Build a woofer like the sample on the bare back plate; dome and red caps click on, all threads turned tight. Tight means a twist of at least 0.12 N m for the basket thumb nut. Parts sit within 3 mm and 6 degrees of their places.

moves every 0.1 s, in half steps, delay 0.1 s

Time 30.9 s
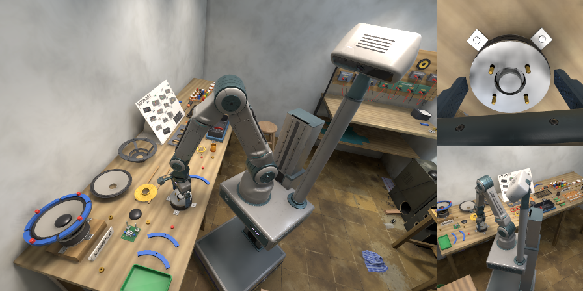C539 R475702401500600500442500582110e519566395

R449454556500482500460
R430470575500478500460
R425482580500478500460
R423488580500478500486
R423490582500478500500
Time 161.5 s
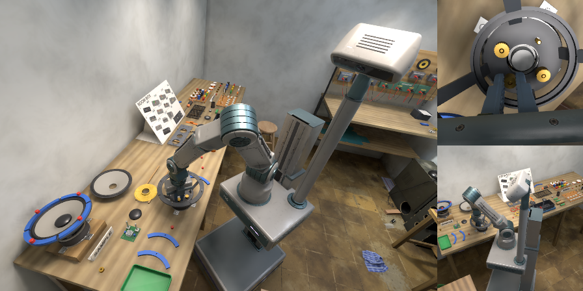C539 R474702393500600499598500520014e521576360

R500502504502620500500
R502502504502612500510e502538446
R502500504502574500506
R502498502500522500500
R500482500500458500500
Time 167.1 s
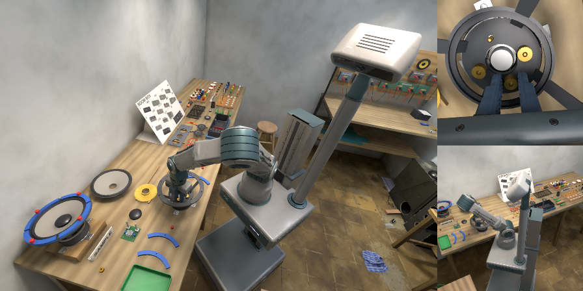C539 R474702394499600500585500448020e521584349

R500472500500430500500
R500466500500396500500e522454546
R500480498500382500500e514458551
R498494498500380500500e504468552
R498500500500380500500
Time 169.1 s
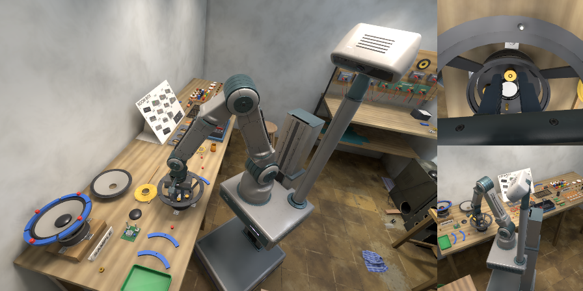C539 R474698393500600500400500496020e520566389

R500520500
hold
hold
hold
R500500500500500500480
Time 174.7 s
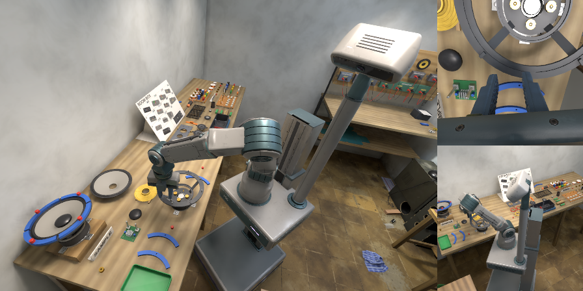C539 R460679375500600500600500503030e531579349

R427508412498430500500
R427510410498432500500
R427510412500432500500
R427510412500430502500
R427510412498432502500
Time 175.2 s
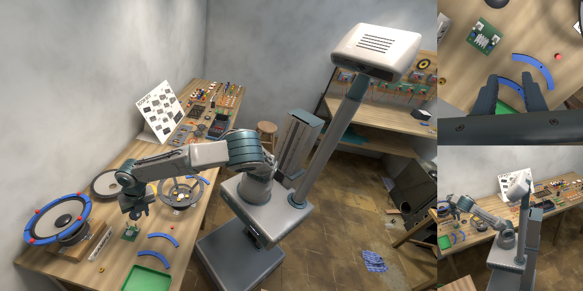C539 R441681353501600501580499560030e519587346

R427510412498432500500e445552489
R427510412498432500500e443560489
R429516414500430500500
R432530418500430502500
R441550431498438502500
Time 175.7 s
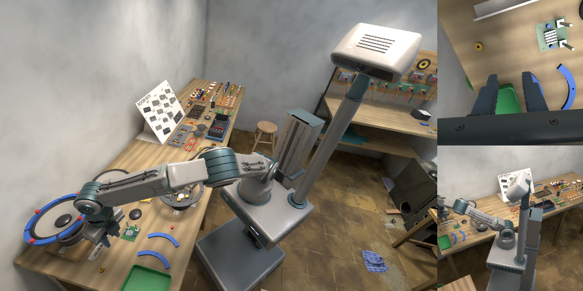C539 R423684331501600501531499595030e504603344

R460574453498462500500
R478586476
R493582491
R498560498
R500532500
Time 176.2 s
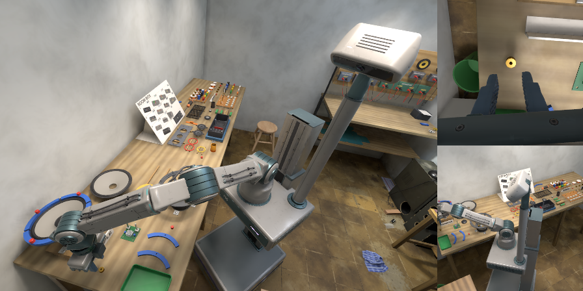C539 R416702322501600501508499600030e496617343

hold
hold
hold
hold
R500524504
R498546506
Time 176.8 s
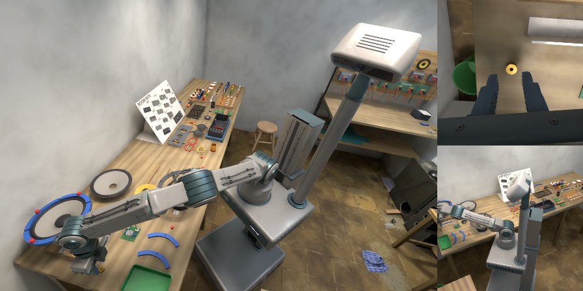C539 R416705322500600500509500600030e496618343

R498556506498500500500
R498542502e495524494
R500522500
hold
hold
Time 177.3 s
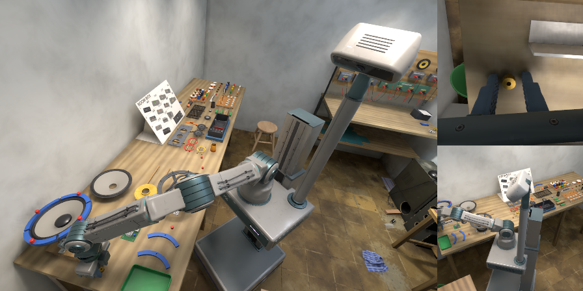C539 R415714323500600500509500600030e494623342

R500502500500500500470
hold
hold
hold
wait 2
R500472498
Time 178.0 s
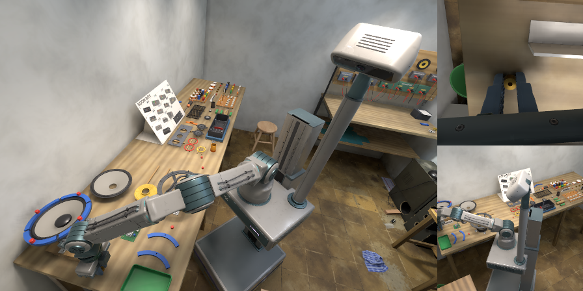C539 R415714323500600500509500600014e494623342

R498438498
R498402500
R504392504
R513392517500492500500
R527402536500482500500
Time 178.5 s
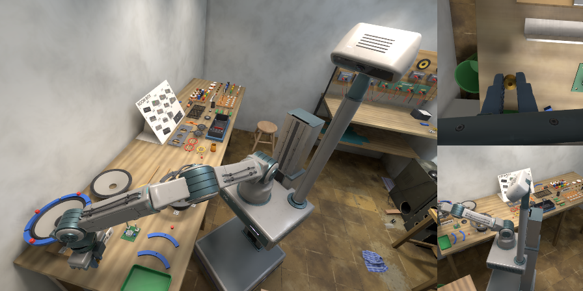C539 R416693324500600500507500600014e498611344

R545430562500462500500
R560460581502446500500e552410528
R569484592502438500500e551416534
R571492594502438500500
R570494596500440500500
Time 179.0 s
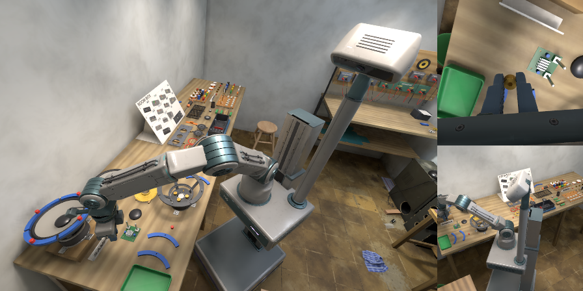C539 R430683344499600499464500593014e510588353

R568492596502440498500
R569492594502440498500
R571494592502440500500
R571494594500440500500
R571494594500440500500
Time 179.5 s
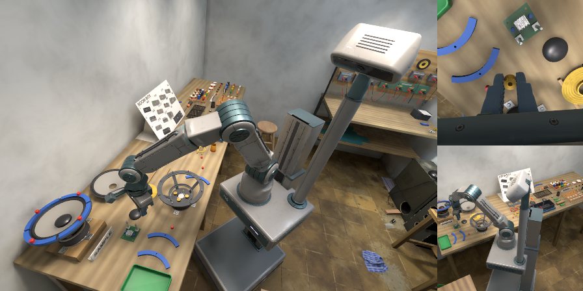C539 R448681367499600500422500563014e520572370

R568496596500440498500e539458563
R569496594502440500500
R569498594502440500500
R569500594502438500500
R568504596500438498500
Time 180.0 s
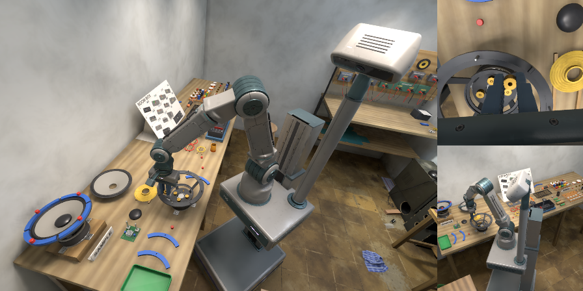C539 R466681391499600500401499515014e530562387

R567512592500438498500
R556538575500450500500
R542564556502466500500
R522574530502482500500
R507564513
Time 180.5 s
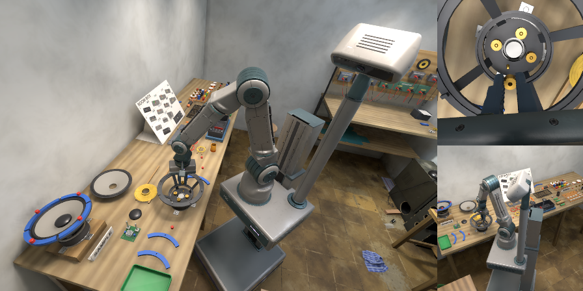C539 R478692408500600500402500478014e528562395

R502536502
hold
R500500500
R500500500
hold
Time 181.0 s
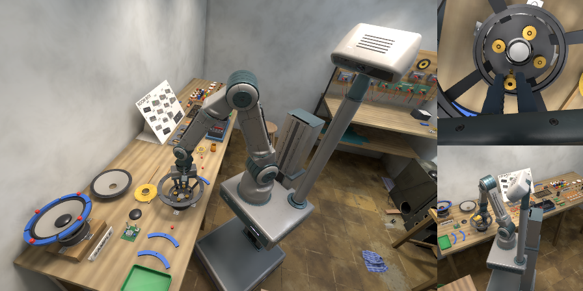C539 R478696408500600500403500478014e524564394

hold
hold
R500504498
R498510498
R498512498
R498512498
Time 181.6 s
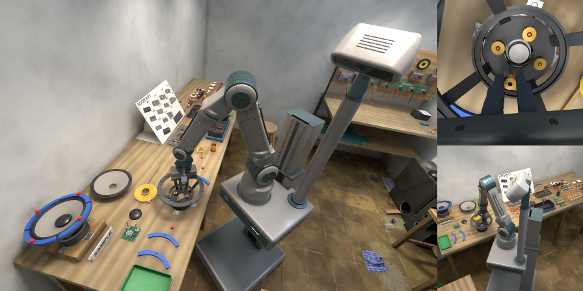C539 R478698408500600500402500478014e522565394

R498510498
R500512500
R500512500
R500510500
R500510500
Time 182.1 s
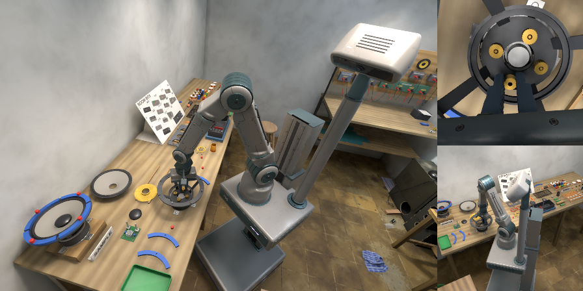C539 R478701407500600500402500478014e520566394

R500508500
hold
hold
R500502500500548500500e496504480
R500502500500598500500
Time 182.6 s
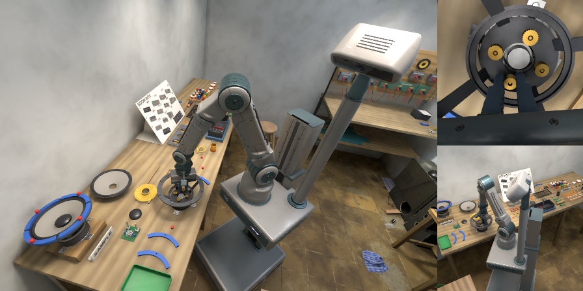C539 R478702407500600500401500487014e519567393

R500502500500624500500
R500502500500626500500
R500502500500626500500e494514453
R502502500500626500500
R502502500500626500500
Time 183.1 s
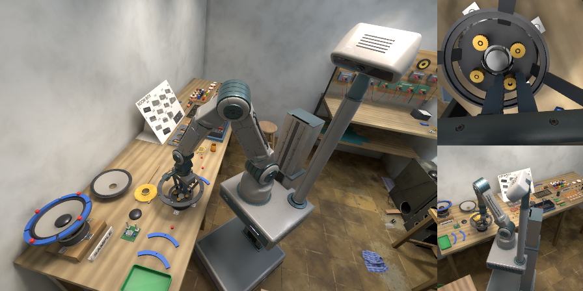C539 R478702407500600500442500581014e518569382

R502502500500626500500e494520449
R502502500500626500500
R502502500500626500500
R502502500500628500500e493528443
R502502500500628500500
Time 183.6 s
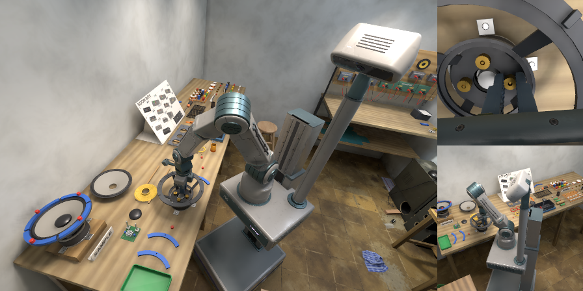C539 R478702407500600500545500589014e517574370

R502502500500626500500
R502502500500626500500e491540441
R502502500500626500500
R502502500500626500500
R500502500500626500500e490546447
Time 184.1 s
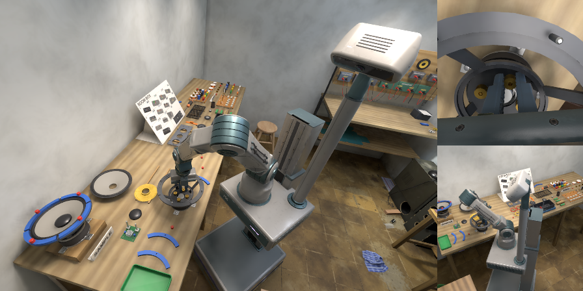C539 R478702407500600500600500502014e515583356

R500504502500618500510
R500502502500578500506
hold
R502500500500506500500
R502498498500492500500
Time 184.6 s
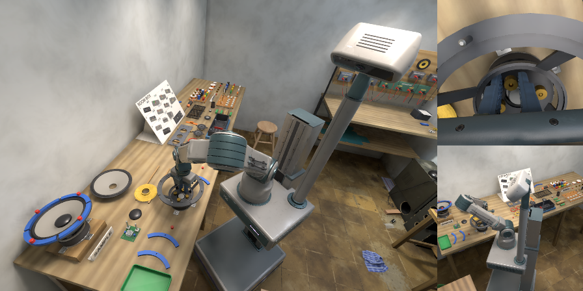C539 R478702408500600500585500448020e514588349

R500482500500454500500
R498466502500410500500e530456530
R498470502500386500500
R500488500500380500500
R500498500500380500500
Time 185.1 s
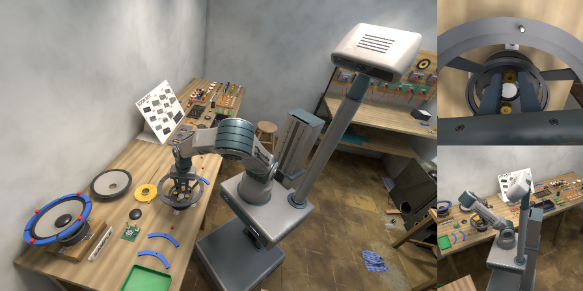C539 R478697408500600500599500517020e519579358

R500500500500380500500e508466553
R500500498500380500500
R500500498500380500500
R500500500500380500500
R500500500500380500500
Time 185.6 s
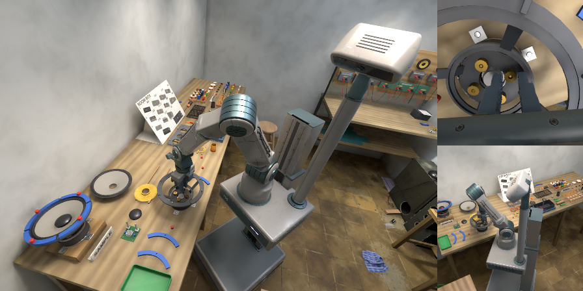C539 R478697408500600500535501594020e521571372

R500500498500380500500e505482543
R500498500500382500500
R500500500500382500500
R500500500500380500500
R500500500500380500500
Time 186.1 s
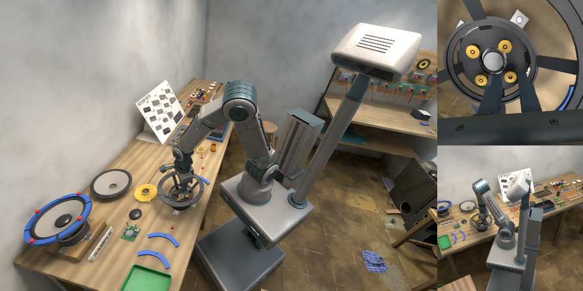C539 R478697407500600500437500578020e522566384

R500500500500380500500
R500500500500380500500
R500502500500388500500e502496526
R502516500500428500500
R502530500500470500500
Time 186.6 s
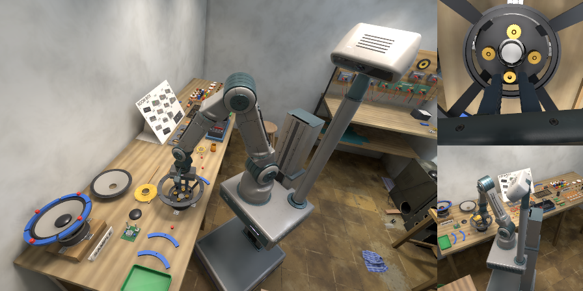C539 R478698407500600500400500496020e522565392

R500526500
hold
hold
hold
hold
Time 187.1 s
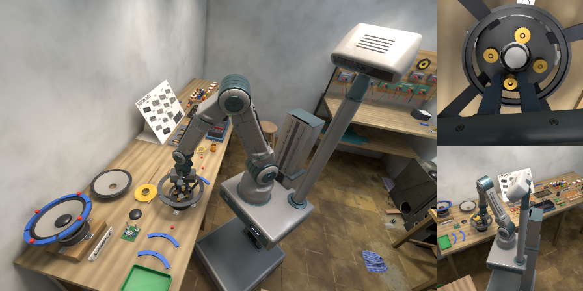C539 R478702407500600500400500493020e519567392

R500500500500500500480
hold
hold
hold
R500500500500526500500
R500500500500570500500
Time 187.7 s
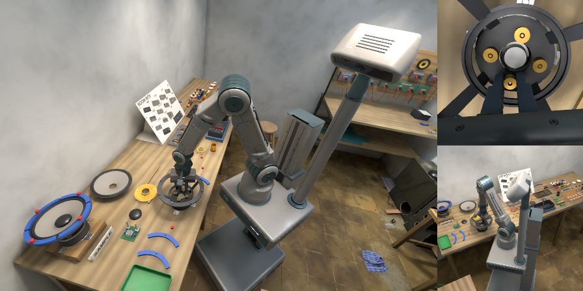C539 R478702407500600500400500494015e518567391

R500500500500604500500
R500500500500618500500e495510457
R500500500500620500500
R500500500500620500500
R500500500500620500500
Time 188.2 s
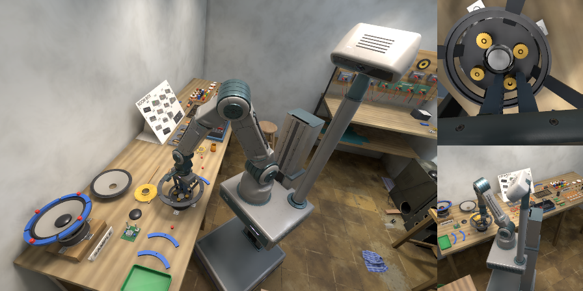C539 R478702407500600500435500576015e518569382

R500500500500620500500e496518450
R500500500500618500500
R500500500500618500500
R500500500500620500500
R500500500500620498500e493528443
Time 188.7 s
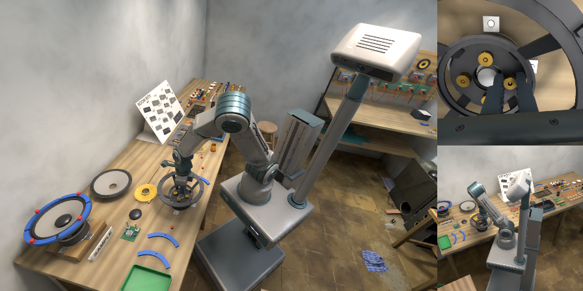C539 R478702407500600500532500595015e517574370

R500500500500620498500
R500500502500620500500
R500500502502620500500e494538445
R500500502502620500500
R500502502502620500500
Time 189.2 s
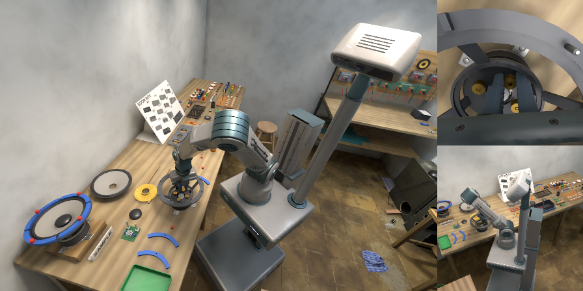C539 R478702407500600500598500520015e515582357

R500502502500620500500e492544449
R500502502500594500510
R500502502502550500505
hold
R502500500
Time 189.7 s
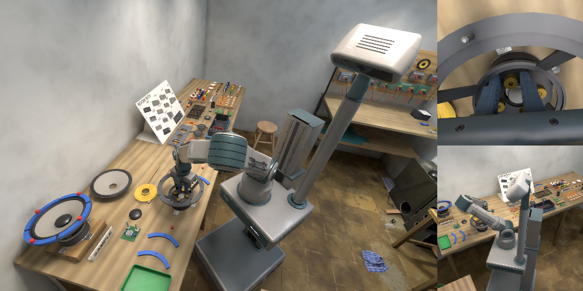C539 R478702408500600500585500448020e514589349

R502490500500474500500
R500474500500430500500
R500470500498396500500
R500480500500382500500e518452548
R500494500500380498500e510460549
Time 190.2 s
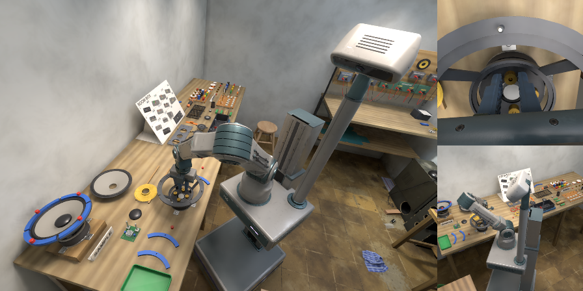C539 R478698408500600499600500496020e519580357

R498500498500380498500
R498500500500380500500
R500498500500380500500e508468555
R500500498500380500500
R500500498500380500500
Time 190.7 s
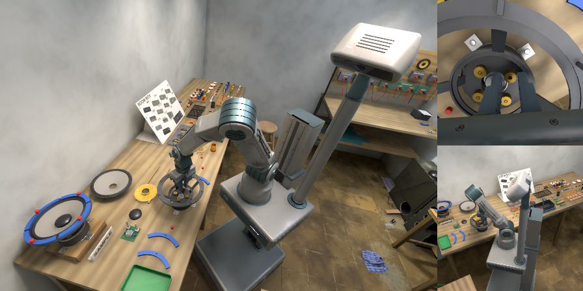C539 R478697407500600500554500584020e520571370

R500500500498380500500e508480549
R502498500500382500500
R500500500500382500500
R500500500500380500500
R500500500500380500500
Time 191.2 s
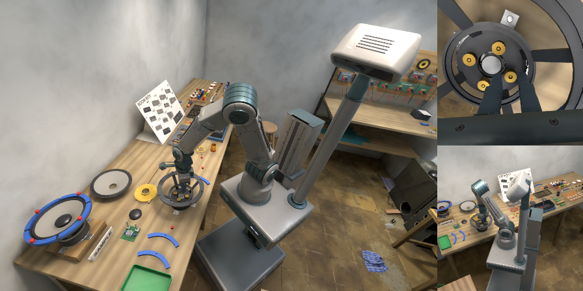C539 R478697407500600500455500589020e522567383

R502500498500380500500
R502500500500380500500e502492530
R500500502500380500500
R500508500500406500500
R500524500500450500500
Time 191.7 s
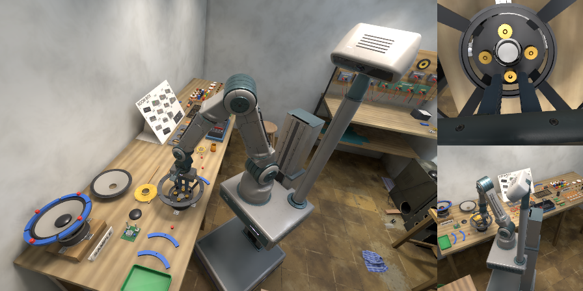C539 R478697407500600500400500506020e522565391

R502530500
R500520500
hold
hold
hold
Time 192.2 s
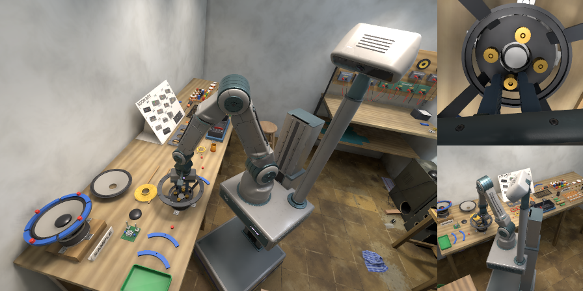C539 R478702407500600500400500493020e518567392

R500500500500500500480
hold
hold
hold
R500500500500508500500
R500500500500546500500
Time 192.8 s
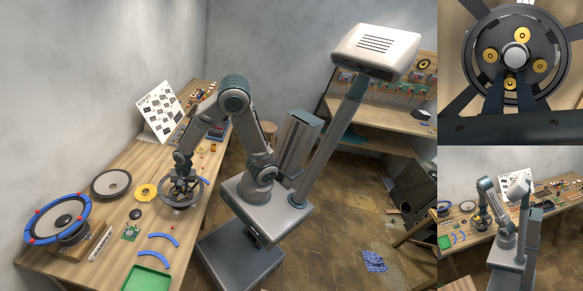C539 R478702407500600500400500494014e518567392

R500500500500590500500
R500500500500614500500
R500500500500620500500e498510456
R500500500500620500500
R500500500500620500500
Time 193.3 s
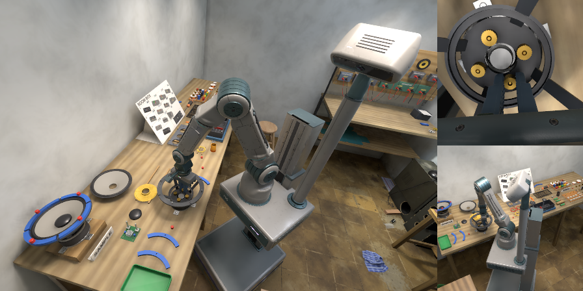C539 R478702407500600500427500569014e518569383

R500500500500620500500
R500500500500620498500e494520447
R500500500500618498500
R500500500500618500500
R500500500500620500500e494526445
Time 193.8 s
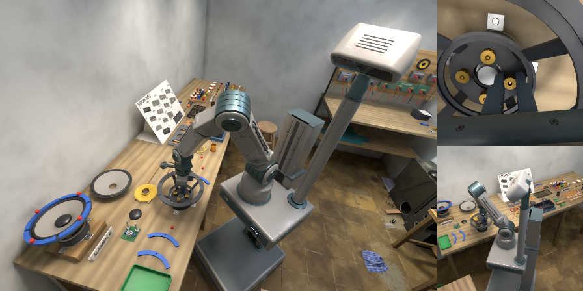C539 R478702407500600500522500598014e517573372

R500500502502620500500
R500500502502620500500
R500500502500620500500
R500500502500620500500e492538445
R500500502502620500500
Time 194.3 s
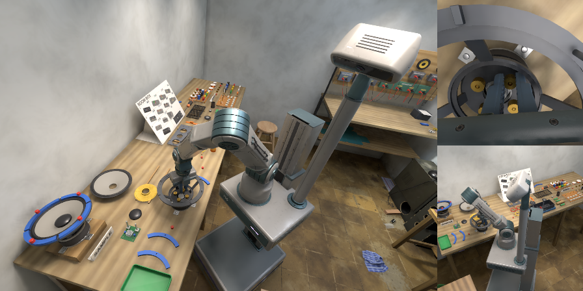C539 R478702407500600499596500530014e515581358

R500500502502620500500
R500500502502612500510
R500500502500574500506
R502498500500522500500e499510488
R502484500500458500500
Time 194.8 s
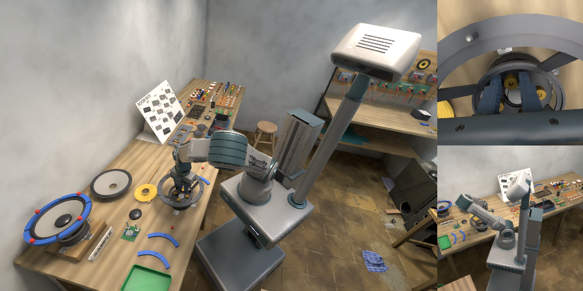C539 R478702408500600500586500448020e514588350

R500470500500410500500
R500474500500386500500
R500488502500380500500e518456550
R500498500500380500500
R498500498500380500500
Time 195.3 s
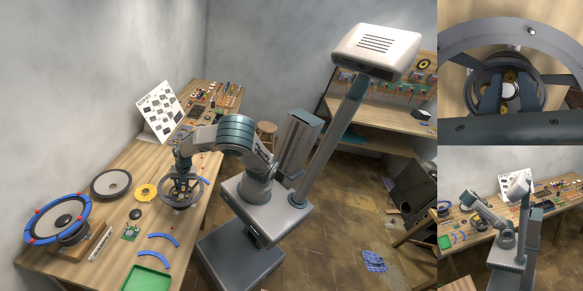C539 R478697408500600500596500527020e519577360

R500498500500380500500
R500500500500380500500
R500500500500380500500e506476549
R500500498500380500500
R500500498502380500500
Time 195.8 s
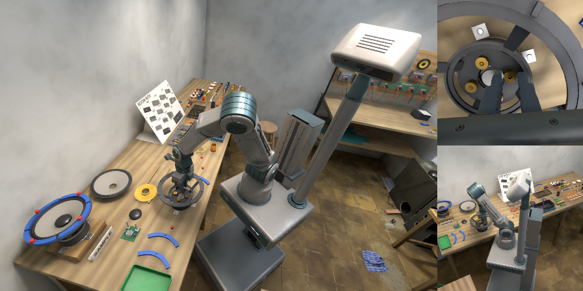C539 R478697408500600499525501597020e521570374

R500498500500380500500
R500498500500382500500
R500500500500382500500
R502500498500380500500e501490534
R500500500500380500500
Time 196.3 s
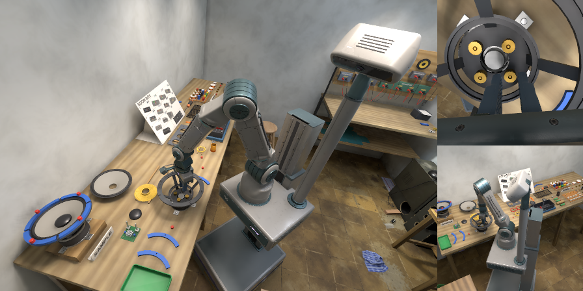C539 R478697407500600500429500571020e522566386

R500500500500380500500
R500502500500388500500
R502516500500428500500
R502532500500470500500
R500528500
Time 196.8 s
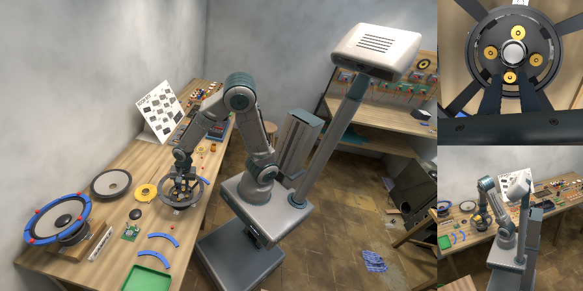C539 R478699407500600500400500494020e519566392

hold
hold
hold
hold
R500500500500500500480
